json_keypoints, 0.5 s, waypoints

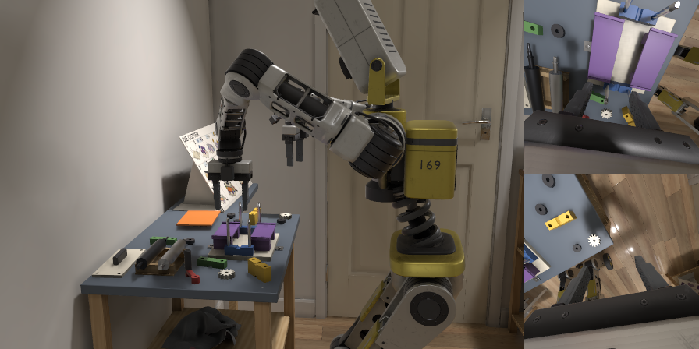R 340 -380 187, 0 0 -100, -17 -99 0, 75. L 430 19 136, 0 1 -100, -99 -11 0, 62. Base. Camera -12 1292 511, 26 -94 -21, -96 -26 -2
{"right": {"points": [340.0, -380.2, 307.0, 347.8, -333.3, 187.0, 331.8, -427.1, 187.0]}, "left": {"points": [430.0, 17.4, 256.5, 389.2, 14.1, 136.5, 470.7, 23.0, 136.5]}, "base": [0.0, 0.0, 0.000]}

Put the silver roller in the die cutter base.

{"right": {"points": [340.1, -380.1, 307.0, 347.9, -333.2, 186.9, 332.0, -427.0, 187.0]}, "left": {"points": [536.4, 111.1, 252.8, 496.4, 107.0, 132.5, 577.9, 116.0, 133.0]}}
